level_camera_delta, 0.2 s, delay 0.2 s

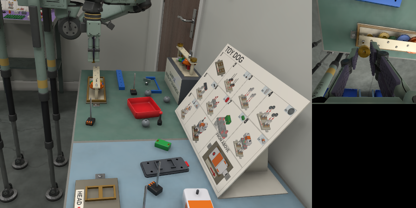R -222 385 1113, 1 100 -4, 32 -4 -95, 24. Base. Camera 497, 5 46 89, 100 -10 0

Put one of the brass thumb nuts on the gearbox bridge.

R501502500500500500476 B500500500
